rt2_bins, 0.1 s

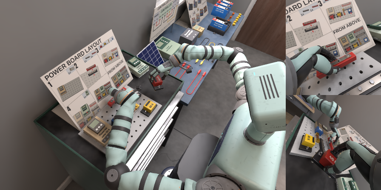R 476 -179 107, 17 25 -95, 53 79 31, 44, tips 12 9 104, 17 66 105, 3 66 105. L 593 -4 61, 10 -39 -92, -99 -4 -10, 18, tips 12 -24 105, 17 -54 105, 3 -55 105. Base. Camera 221 463 830, 28 -56 -78, -83 -55 10

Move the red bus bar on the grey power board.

0 128 128 128 128 128 128 163 128 128 128 128 128 128 128 128 128 128 118 127 127 127 128 246 128 128 128 128 128 128 128 128 128 128 128 128
